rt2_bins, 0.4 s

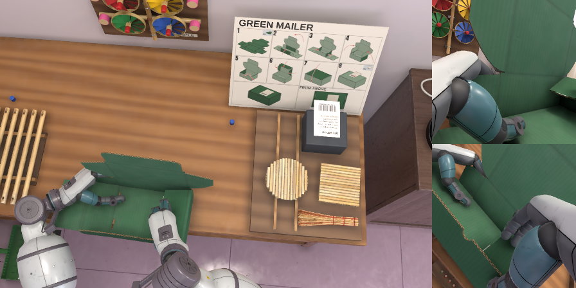R 620 130 902, 12 -1 -99, 95 29 11, 71, tips 21 12 153, 29 104 155, 6 101 154. L 751 283 840, 1 -84 -54, -81 31 -50, 40, tips 38 -32 151, 30 -92 154, 6 -93 154. Base. Camera 461 -13 2100, 32 1 -95, 2 -100 0

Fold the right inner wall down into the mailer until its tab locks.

0 130 126 123 120 183 118 110 128 128 128 128 128 128 128 128 128 128 128 128 128 128 128 141 128 128 128 128 128 128 128 128 128 128 128 128
